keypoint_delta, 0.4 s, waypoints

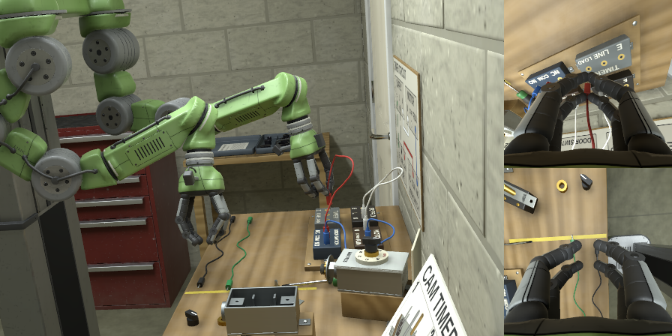R -144 437 1139, -3 94 -33, -99 3 16, 17, tips 18 -16 146, 18 16 147, -18 17 146, -18 -16 147. L 123 426 1354, 22 97 -14, 53 0 85, 0, tips 18 5 147, 18 -5 147, -18 -9 147, -18 7 146. Base. Camera 544, -3 25 97, 99 10 0

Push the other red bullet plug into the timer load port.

R481506499503497491493495488t500500500i500500500m500500500r500500500 L500500500500500500500500500t500485492i500523488m500521489r500480489 B500500500
